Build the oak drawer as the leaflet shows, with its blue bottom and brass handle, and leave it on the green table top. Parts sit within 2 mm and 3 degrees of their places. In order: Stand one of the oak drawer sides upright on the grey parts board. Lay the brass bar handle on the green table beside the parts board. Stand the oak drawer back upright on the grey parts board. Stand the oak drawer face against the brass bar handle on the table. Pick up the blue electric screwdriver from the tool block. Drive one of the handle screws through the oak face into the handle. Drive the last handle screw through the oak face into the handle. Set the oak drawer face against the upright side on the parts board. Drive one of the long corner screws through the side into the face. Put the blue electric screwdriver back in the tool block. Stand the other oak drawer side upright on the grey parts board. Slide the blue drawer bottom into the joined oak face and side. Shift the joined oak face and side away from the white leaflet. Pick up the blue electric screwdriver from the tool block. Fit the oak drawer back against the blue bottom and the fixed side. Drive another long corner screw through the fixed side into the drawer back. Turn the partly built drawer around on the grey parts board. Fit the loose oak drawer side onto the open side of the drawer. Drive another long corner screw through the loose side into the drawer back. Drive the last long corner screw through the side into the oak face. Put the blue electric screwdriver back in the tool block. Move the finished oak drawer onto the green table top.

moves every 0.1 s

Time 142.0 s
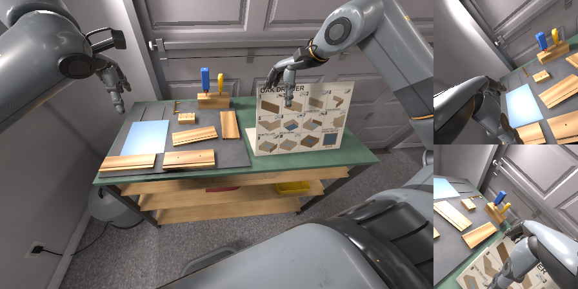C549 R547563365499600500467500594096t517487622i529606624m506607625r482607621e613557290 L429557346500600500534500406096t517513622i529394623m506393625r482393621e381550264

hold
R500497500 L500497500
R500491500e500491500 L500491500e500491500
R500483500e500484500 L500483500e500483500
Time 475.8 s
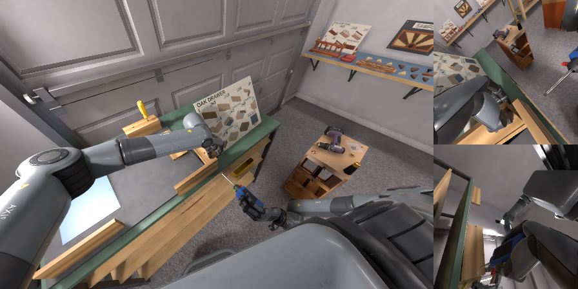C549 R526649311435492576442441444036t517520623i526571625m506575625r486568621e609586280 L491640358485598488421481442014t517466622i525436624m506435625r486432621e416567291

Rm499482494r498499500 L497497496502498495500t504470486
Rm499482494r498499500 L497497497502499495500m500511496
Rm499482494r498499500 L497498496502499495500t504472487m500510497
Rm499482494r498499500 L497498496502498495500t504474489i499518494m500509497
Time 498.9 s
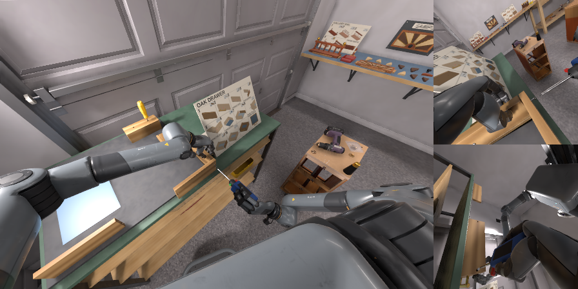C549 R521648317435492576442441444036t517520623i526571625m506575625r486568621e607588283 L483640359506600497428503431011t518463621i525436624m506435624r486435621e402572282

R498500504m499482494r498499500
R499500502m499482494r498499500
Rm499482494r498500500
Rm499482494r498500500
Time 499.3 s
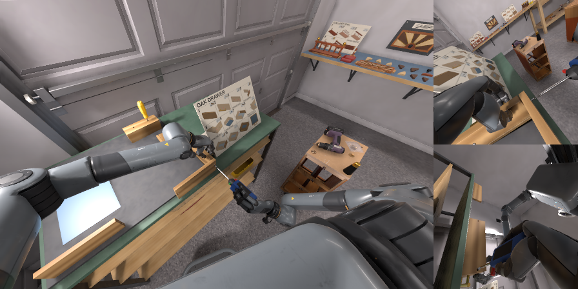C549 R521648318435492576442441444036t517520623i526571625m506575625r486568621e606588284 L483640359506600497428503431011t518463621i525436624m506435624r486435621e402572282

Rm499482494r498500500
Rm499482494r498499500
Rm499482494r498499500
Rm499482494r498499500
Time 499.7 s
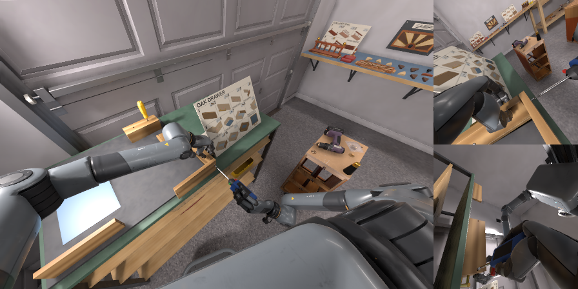C549 R521648318435492576442441444036t517520623i526571625m506575625r486568621e606588284 L483640359506600497428503431011t518463621i525436624m506435624r486435621e402572282

Rm499482494r498499500
Rm499482494r498500500
Rm499482494r498500500
R499499501m499482494r498500500
R498499502m499482494r498499500
R498500503m499482494r498499500
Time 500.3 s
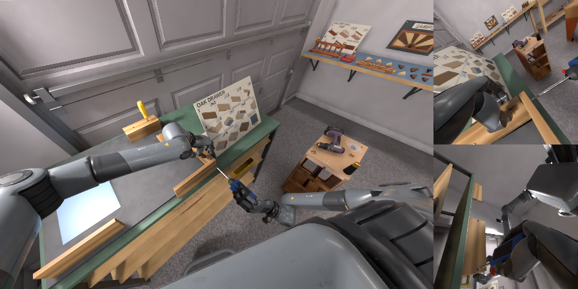C549 R521648319435492576442441444036t517520623i526571625m506575625r486568622e606588284 L483640359506600497428503431011t518463621i525436624m506435624r486435621e402572282

R497500503m499482494r498499500
R497499502m499482494r498499500
R497499503m499482494r498500500
R500499500m499482494r498500500 L500500500
Rm499482494r498500500
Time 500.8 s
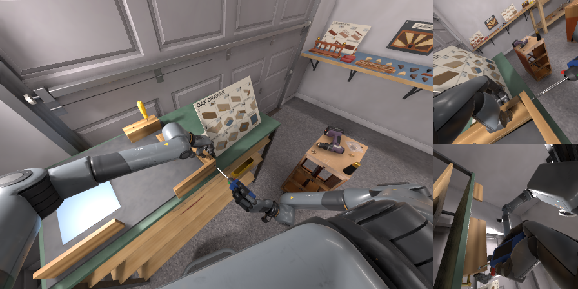C549 R520648319436492576441441444036t517520623i526571625m506575625r486568622e606588284 L483640359506600497428503430011t518464621i525436624m506435624r486435621e401572282

Rm499482494r498499500
Rm499482494r498499500
Rm499482494r498499500
Rm499482494r498499500
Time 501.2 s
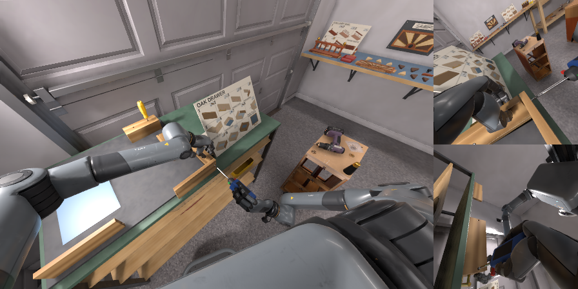C549 R520648319436492576441441444036t517520623i526571625m506575625r486568622e606588284 L483640359506600497428503430011t518464621i525436624m506435624r486435621e402572281

Rm499482494r498500500
R499499500m499482494r498500500
Rm499482494r498500500
Rm499482494r498499499
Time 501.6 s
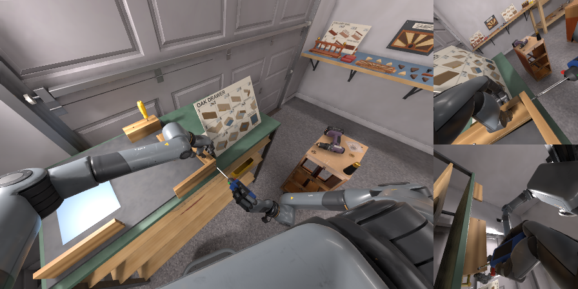C549 R520648319436492576441441444036t517520623i526571625m506575625r486568622e606588284 L483640359506600497428503430011t517464621i525436624m506435624r486435621e402572281

Rm499482494r498499499
Rm499482494r498499500
R499499501m499482494r498500500
Rm499482494r498500500
Rm499482494r498499500
R499499500m499482494r498499500
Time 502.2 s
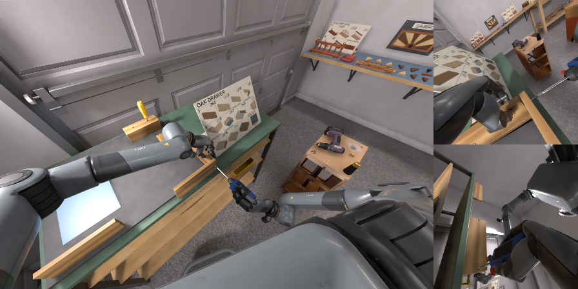C549 R520648319436492576441441444036t517520623i526571625m506575625r486568621e606588284 L483640359506600497428502430011t517464621i525436624m506435624r486435621e402572281

Rm499482494r498499500
Rm499482494r498500500
Rm499482494r498500500
Rm499482494r498500500
Rm499482494r498499500 Lt507466481
Rm499482494r498499500
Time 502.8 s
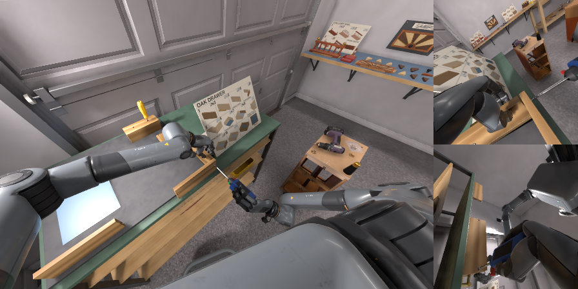C549 R520648319436492576441441445036t517520623i526571625m506575625r486568621e606588284 L483640359506600497428502430011t517464621i525436624m506435624r486435621e402572281

Rm499482494r498499500
R499499501m499482494r498500500
Rm499482493r498500500
R498499502m499482494r498500500
Rm499482494r498499500
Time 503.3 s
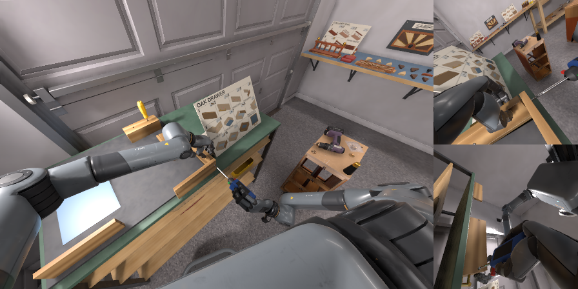C549 R520648319436492576441441444036t517520623i526571625m506575625r486568621e606588284 L483640359506600497428502430011t518464621i525436624m506436624r486435621e402572282

R498499502m499482494r498499500
Rm499482494r498499500
R498499502m499482494r498500500
Rm499482494r498500500
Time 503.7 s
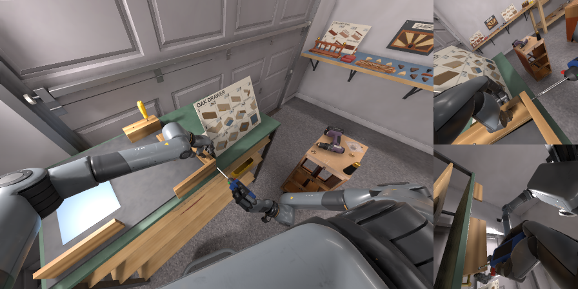C549 R520649319436492576441441444036t517520623i526571625m506575625r486568621e606588284 L483640359506600497428502430011t518464621i525436624m506436624r486435621e402572282

Rm499482494r498500500
R497499502m499482494r498499500
Rm499482494r498499500
Rm499482494r498499500
Rm499482494r498500500
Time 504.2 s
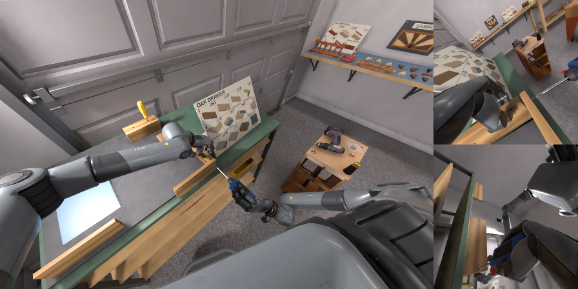C549 R520649319436492576441441444036t517520623i526571625m506575625r486568621e606588284 L483640359506600497428502430011t518464621i525436624m506436624r486435621e402572282

Rm499482494r498500500
Rm499482494r498500500
Rm499482494r498499500
Rm499482494r498499500
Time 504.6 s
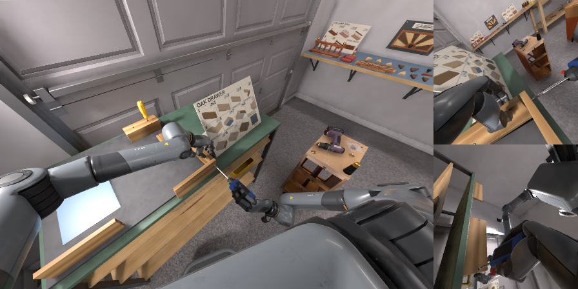C549 R520649319436492576441441444036t517520623i526571625m506575625r486568621e606588284 L483640359506600497428502430011t518464621i525436624m506436624r486435621e402572282

Rm499482494r498499500
R499499502m499482494r498500500
R499499502m499482494r498500500
R498499502m499482494r498499500
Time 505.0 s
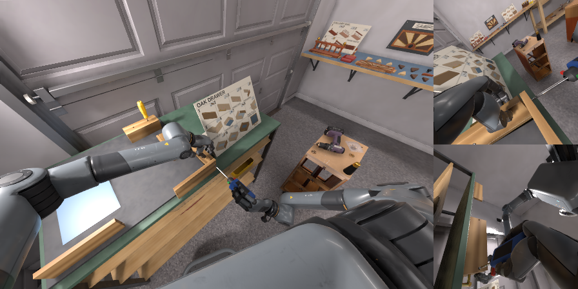C549 R520649320436492576441441444036t517520623i526571625m506575625r486568622e606588284 L483640359506600497428503430011t518464621i525436624m506436624r486435621e402572281

Rm499482494r498499500
Rm499482494r498499500
R497498502m499482494r498499500
Rm499482494r498499500
Rm499482494r498500500
R498499503m499482494r498500500
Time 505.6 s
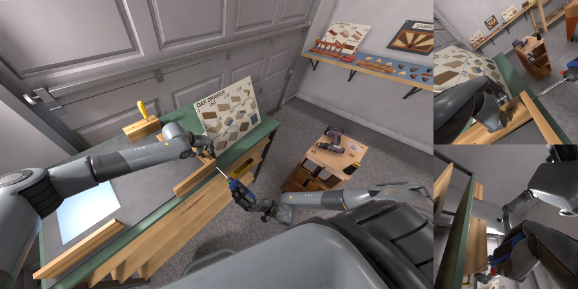C549 R519649320436492576441441444036t517520623i526571625m506575625r486568622e606588284 L483640359506600497428502430011t518464621i525436624m506436624r486435621e402572282

Rm499482494r498500500
Rm499482494r498499500
R498498502m499482494r498499500
Rm499482494r498499500
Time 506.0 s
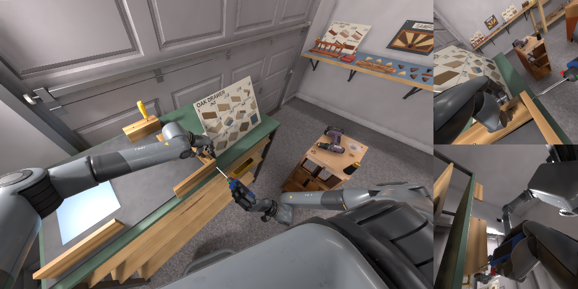C549 R519649320436492576441441444036t516520623i526571625m506575625r486568622e606588284 L483640359506600497428502430011t518464621i525436624m506436624r486435621e402572281

Rm499482494r498499500
Rt507544483m499482494r498499500
Rm499482494r498499500
Rm499482494r498499500
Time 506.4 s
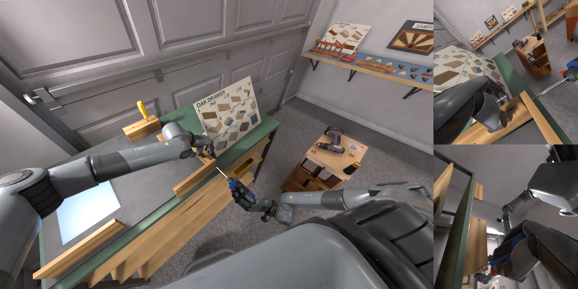C549 R519649320436492576441441444036t517520623i526571625m506575625r486568622e606588284 L483640359506600497428502430011t518464621i525436624m506436624r486435621e402572281

R499499501m499482494r498499500
R500499500m499482494r498499500
R500499499m499482494r498500500
R500499498m499482494r498500499 Lt504480492i499514495m500508497r500504499
Rm499482494r498499499 Lt500498500i500501500m500501500r500501500
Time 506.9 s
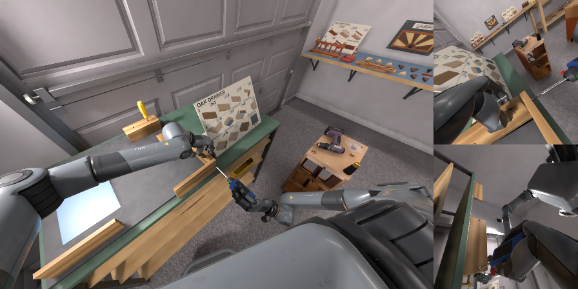C549 R520649319436492576441441444036t517520623i526571625m506575625r486568621e606588284 L483640359506600497428503430012t518464621i525436624m506435624r486435621e402572281

R500499499m499482494r498499500 Lt500501500i500499500m500499500r500499500
Rm499482494r498499500 Lt500501500i500498500m500498500r500498500
Rm499482493r498500500 Lt500501500i500498500m500498500r500497500
Rm499482493r498500500 Lt500502500i500498500m500497500r500497500
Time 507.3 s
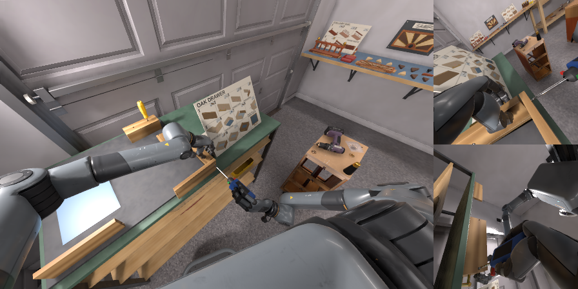C549 R520648319436492576441441444036t517520623i526571625m506575625r486568621e606588284 L483640358506600497428502430017t517467622i525433624m506433624r486432621e402572281

Rm499482494r498500500 Lt500503500i500497500m500497500r500497500
Rm499482494r498499500 Li500498500m500498500r500499500
Rm499482494r498499500 Lt500505500i500499500r500499500
Rm499482494r498499500 Lt500506501
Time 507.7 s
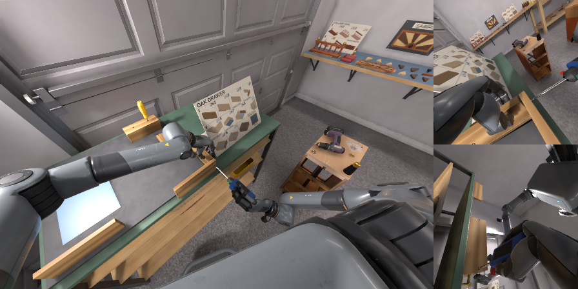C549 R520648319436492576441441444036t517520623i526571625m506575625r486568621e606588284 L483640358506600497428503430024t517471622i526431624m506431624r485430621e402572281

Rm499482493r498500500
Rm499482493r498500500 Lt500504501i500499500
Rm499482494r498500500 Li500499501
Rm499482494r498499500
Rm499482494r498499500 L500497500
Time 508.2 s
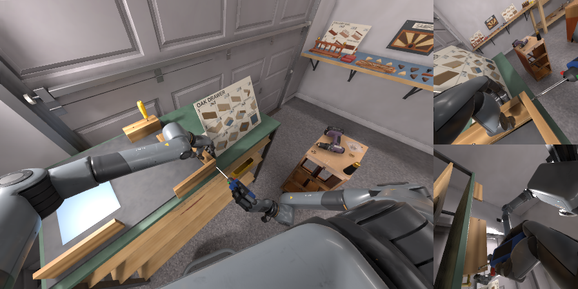C549 R520648319436492576441441444036t517520623i526571625m506575625r486568621e606588284 L483640359506600497428503430029t517476623i526430625m506431624r485430621e402572281

Rm499482494r498500500 L500492499
Rm499482493r498500500 L498486499
Rm499482493r498500500 L496480499
Rm499482494r498499500 L493479498
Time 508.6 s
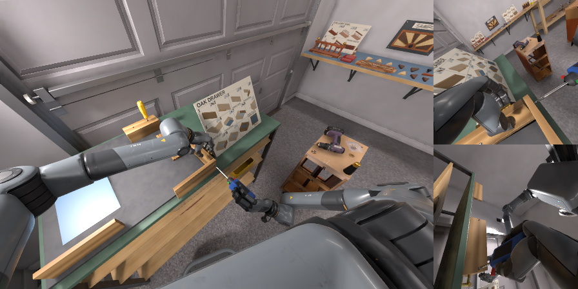C549 R520648319436492576441441444036t517520623i526571625m506575625r486568621e606588284 L482633358506600498428503430029t517476623i526430625m506431624r485430621e400570281

Rm499482494r498499500 L488486497
Rm499482494r498500500 L487495497
Rm499482494r498500500 L490500497
Rm499482494r498500500 L495502498
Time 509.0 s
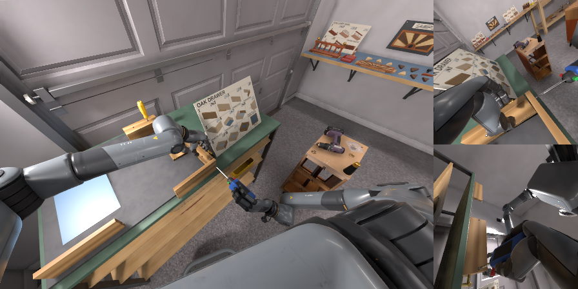C549 R520648319436492576441441444036t517520623i526571625m506575625r486568621e606588284 L478631357506600498428503430029t517476623i526430625m506431624r485430621e396568279

Rm499482494r498499500
Rm499482494r498499500
Rm499482494r498500500
Rm499482493r498500500
Rm499482493r498500500
Rm499482494r498499500
Rm499482494r498499500
Rm499482494r498500500
Rm499482494r498500500
Rm499482494r498500500
Rm499482494r498500500 L500501500
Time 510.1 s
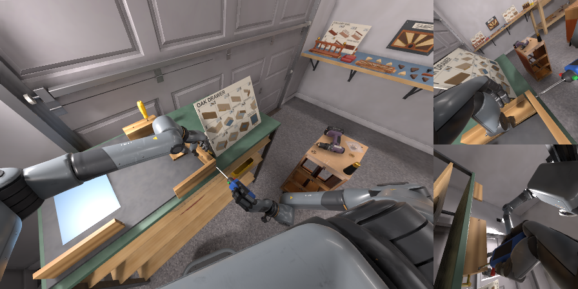C549 R520648319436492576441441444036t517520623i526571625m506575625r486568621e606588284 L477632357506600497428503430029t517476623i526430625m506431624r485430621e396568279

Rm499482494r498500500 L501503500
Rm499482494r498499500 L501506500
Rm499482494r498499500 L500507500
Rm499482494r498499500 L498508499
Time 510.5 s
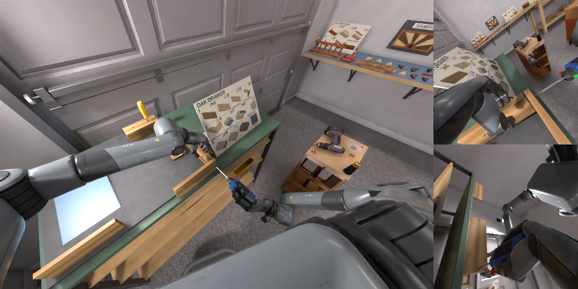C549 R520648319436492576441441444036t517520623i526571625m506575625r486568622e606588284 L478634358506600497428503430029t517476623i526430625m506431624r485430621e397569279

Rm499482494r498500500 L498506498
Rm499482494r498500500 L498504498
Rm499482494r498500500 L498504499m500499501
R500499500t505544483m499482494r498500500
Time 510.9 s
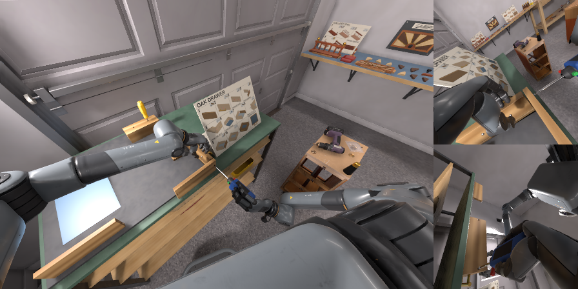C549 R520648320436492576441441444036t517520623i526571625m506575625r486568622e606588284 L477635357507600498428503430029t517476623i526430625m506431624r485430621e397570279

Rm499482494r498500500
Rm499482494r498500500 Lm500498502
Rm499482494r498499500
Rm499482494r498499500 Lm500497502
Rm499482494r498499500
Rm499482494r498500500 Lm500496502
Rm499482494r498500500
Rm499482494r498500500 Lm500495502
Rm499482494r498500500 L499504499
Rm499482494r498499500 L499506499
Rm499482494r498499500 L499509499
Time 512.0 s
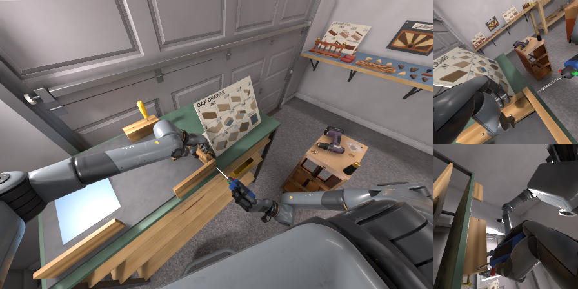C549 R520648320436492576441441444036t517520623i526571625m506575625r486568622e606588284 L477636357507600499428504430029t517476623i526430625m506431624r485430621e397570279

Rm499482494r498499500 L498514499m500495503
Rm499482494r498500500 L498517499m500494503
Rm499482493r498500500 L497519498i500499500
Rm499482493r498500500 L497521498i500498500m500492504
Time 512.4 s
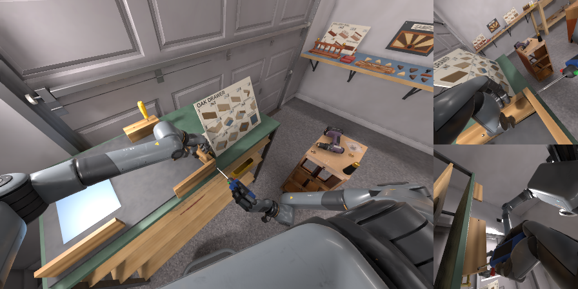C548 R520648320436492576441441444036t517520623i526571625m506575625r486568622e606588285 L477636359508600501428506431027t517476623i525432624m506433623r485430621e397571279

Rm499482494r498500500
Rm499482494r498500500 Li500497501m500490505
Rm499482494r498499500
Rm499482494r498499500 Li500496501m500489505
Rm499482494r498499500 Lm500488505
Rm499482493r498500500 Li500495501
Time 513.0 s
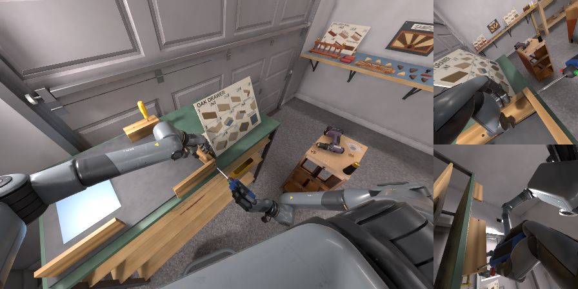C548 R520648320436492576441441444036t517520623i526571625m506575625r486568622e606588285 L477636359508600501428507431028t517476623i526431624m506432623r485430621e396572279

Rm499482493r498500500 Lm500487506
Rm499482494r498500500 Li500496502
Rm499482494r498500499 Li500496502m500487506
Rm499482494r498500499 L497521498m500487506
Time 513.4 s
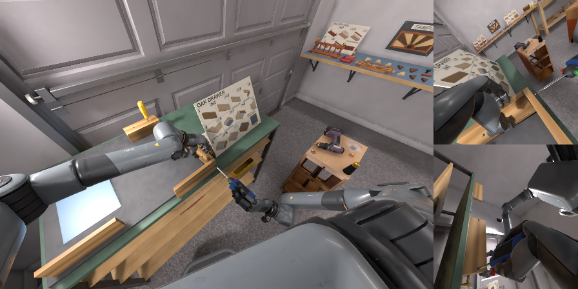C548 R520648320436492576441441445036t517520623i526571625m506575625r486568621e606588285 L477636359508600502428507431029t517476623i526430625m506430624r485430621e396572279

Rt505544482m499482493r498499500 L496523497i500496501m500487506
R499500502500499501500m499482493r498499500 L495525496
Rm499482494r498499500 L494526496i500497500
Rm499482494r498500500 L493528495
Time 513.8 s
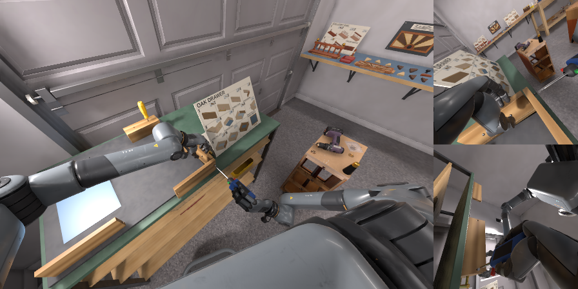C548 R520648320436491576442441444036t517520623i526571625m506575625r486568621e606589286 L477636359508600503428508431031t517476623i526428625m506429624r485430621e396572279

Rm499482494r498500500
Rm499482494r498500500 Li500499500
Rm499482494r498499500
Rm499482494r498499500
Rm499482494r498499500 Lm500487506
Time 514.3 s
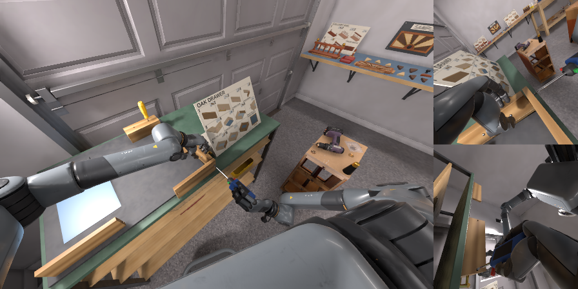C548 R520648320435491576442441444036t517520623i526571625m506575625r486568621e606589286 L476636358508600503428508431029t517476623i526429625m506431624r485430621e395572278

R500501504m499482494r498500500 L496527498
Rm499482493r498500500 Li500499500
Rm499482493r498500500 Lm500486506
Rm499482494r498499500
Rm499482494r498499500 Li500498501
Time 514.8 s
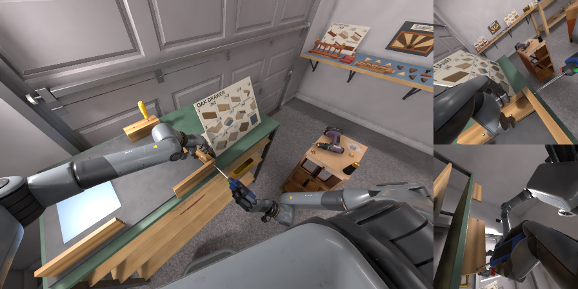C548 R520648320435491576442441444036t517520623i526571625m506575625r486568621e606589286 L476636358508600503428508431029t517476623i526430624m506431624r485430621e395572278

Rm499482494r498499500 L495527497m500484507
Rm499482494r498500500 L493528496
Rm499482493r498500500
Rm499482493r498500500 Lm500485506
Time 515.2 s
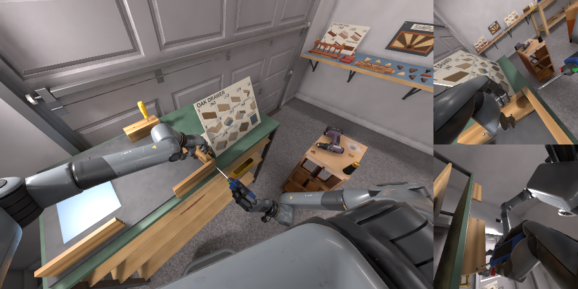C548 R520648320435491576442441444036t517520623i526571625m506575625r486568621e606589286 L476636358508600503428508431030t517476623i526429625m506430624r485430621e395572278

Rm499482494r498499500 L495528497
Rm499482494r498499500 Li500500501
Rm499482494r498499500 Li500501500
Rm499482493r498500500
Rm499482493r498500500
Rm499482494r498500500
Rm499482494r498499500
Rm499482494r498499500 Li500502500
Rm499482493r498499500 L494528497
Rm499482493r498500500 L494528496
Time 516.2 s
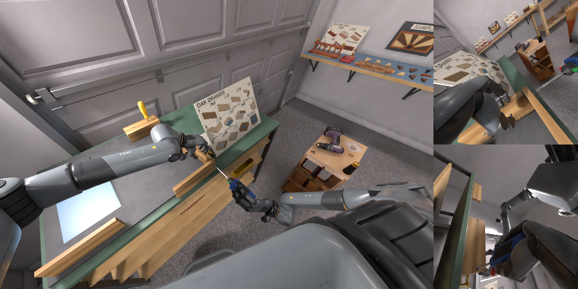C548 R520648320435491576442441444036t517520623i526571625m506575625r486568621e606589286 L476636358509600503428509431031t517476623i526428625m506429624r485430621e394572278

Rm499482493r498500500 L494528496
Rm499482494r498500500 Li500504499m500487506
R499501504m499482494r498499500
Rm499482494r498499500 Lm500488506
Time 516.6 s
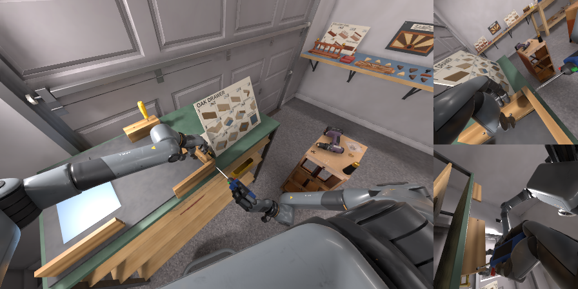C548 R520648320435491576442441444036t517520623i526571625m506575625r486568621e606589286 L476636357509600504428509431030t517476623i526431624m506428624r485430621e394572277

Rm499482493r498499500
R498501505m499482493r498500500 Li500499500m500489506
R497501506m499482493r498500500
Rm499482494r498500500 Lm500490506
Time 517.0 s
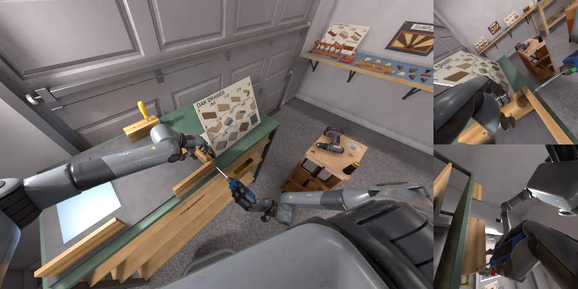C548 R519648320435491576442441444036t517520623i526571625m506575625r486568621e605589286 L475636357508600504428509431030t517476623i526431624m506428624r485430621e394572277

R498501505m499482494r498500500
R497501506m499482494r498499500
Rm499482494r498499500 Lm500491506
R497501507m499482494r498499500
Rm499482494r498500500
Rm499482494r498500500 Lm500491506
Rm499482494r498500500
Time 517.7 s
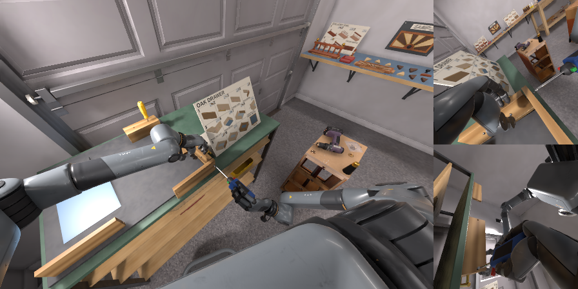C548 R519648321435491576442441444036t517520623i526571625m506575625r486568621e605589286 L475636358508600504428509431030t517476623i526431624m506429624r485430621e394572277

R496501507m499482494r498499500 Lm500492506
Rm499482494r498499500
Rm499482494r498499500
Rm499482494r498500500 Lm500492506
